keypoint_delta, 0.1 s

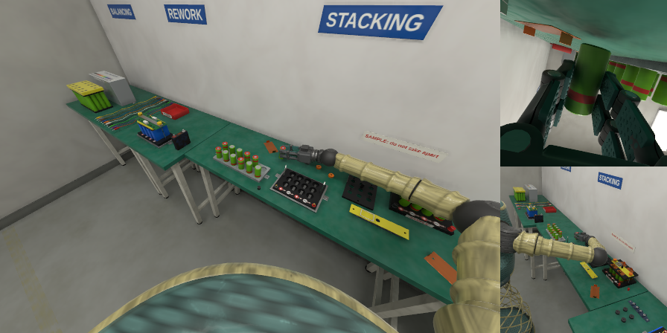R 185 583 715, -88 19 44, -45 0 -89, 31. Camera 644, 0 70 71, 100 0 0

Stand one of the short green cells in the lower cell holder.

R499503500497499493505499508
